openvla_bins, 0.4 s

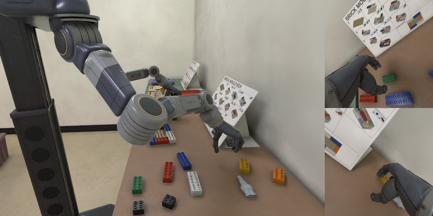R 255 165 755, 3 94 33, 100 -6 8, 58, tips 15 10 124, 23 83 125, 6 83 125, -10 40 66, -21 40 59. L 70 -28 1192, 3 95 32, -100 4 -3, 58, tips 15 -10 124, 23 -83 125, 6 -83 125, -10 -40 66, -21 -39 59. Base. Camera 465, -3 -95 -32

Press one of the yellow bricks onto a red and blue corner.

165 136 106 130 184 147 153 128 128 128 128 128 128 128 128 128 128 128 128 128 128 128 128 128 128 128 128 128 154 128 128 128 128 128 128 128 128 128 128 128 128 128 128 128 128 128 128
